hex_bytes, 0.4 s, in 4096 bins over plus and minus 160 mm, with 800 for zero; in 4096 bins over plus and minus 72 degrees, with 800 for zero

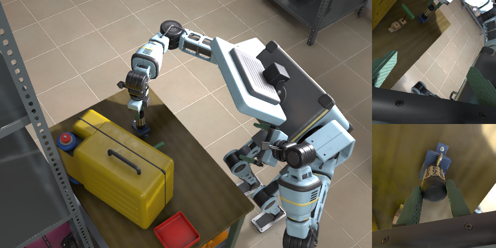R -142 1513 1123, 0 100 -1, 33 1 95, 37. L 267 1254 821, -60 55 58, 40 -42 81, 110. Base. Camera 1630, 3 82 58, 100 -4 0

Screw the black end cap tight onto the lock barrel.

7F87F68027F680BCDD875800800800800800800000800800800
